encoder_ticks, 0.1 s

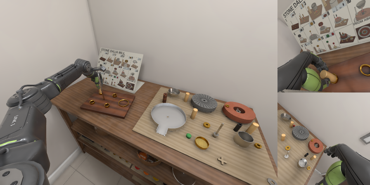R joints 107 54 -70 93 81 -92 32, 523 -278 326, 0 0 -100, 99 10 0, 96, tips 15 -12 123, 21 106 124, 4 106 125, -13 107 122, -28 104 102. L joints 77 65 -69 56 71 -58 18, 575 606 93, 2 -1 -100, -90 -44 -1, 16, tips 15 -30 124, 24 -61 125, 6 -61 125, -11 -43 56, -22 -42 51. Torso joints 360. Base. Head 28 36. Camera 100 41 525, 72 38 -58, 47 -89 0
3263,2661,1246,3110,2971,1004,2418,96,15,-12,123,21,106,124,4,106,125,-13,107,122,-28,104,102,2922,2792,1258,2680,2853,1393,2252,16,15,-30,124,24,-61,125,6,-61,125,-11,-43,56,-22,-42,51,360,0,0,2048,2363,2453

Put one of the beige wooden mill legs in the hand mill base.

3264,2660,1246,3110,2971,1004,2418,96,15,-12,123,21,106,124,4,106,125,-13,107,122,-28,104,102,2922,2791,1258,2680,2852,1392,2253,20,15,-27,124,24,-64,125,6,-64,125,-11,-43,55,-21,-41,51,360,0,0,2048,2363,2453
